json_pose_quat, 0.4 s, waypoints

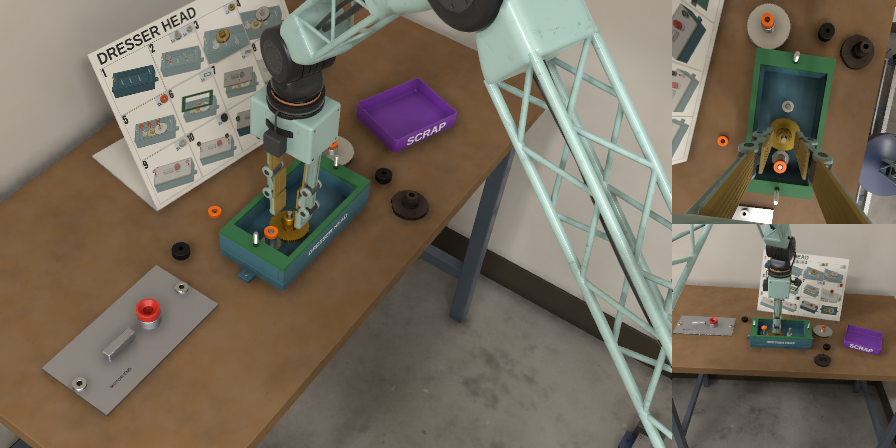R 834 -288 75, 0 0 -100, -100 -2 0, 40. Camera 202 599 1249, 35 -57 -74, -81 -58 7
{"arm": {"position": [0.834, -0.288, 0.075], "rotation": [0.000, 0.713, -0.701, 0.000], "gripper": 0.040}}

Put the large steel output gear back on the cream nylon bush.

{"arm": {"position": [0.838, -0.310, 0.115], "rotation": [-0.001, 0.715, -0.699, 0.001], "gripper": 0.044}}
